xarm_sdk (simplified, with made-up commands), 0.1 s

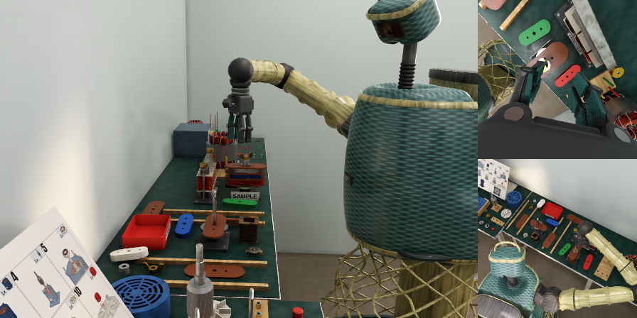R 509 -266 219, 1 1 -100, 46 -89 0, 55. Base. Camera 676 1158 534, -11 -96 -27, -99 11 2
arm.set_servo_cartesian([509.3, -266.2, 219.0, -179.9, -0.4, 27.2])
arm.set_gripper_position(414)
base.move(0.0, 0.0, 0.0)

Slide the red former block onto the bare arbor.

arm.set_servo_cartesian([496.2, -317.0, 211.7, -180.1, 0.3, 18.2])
base.move(0.1, 0.0, 0.0)
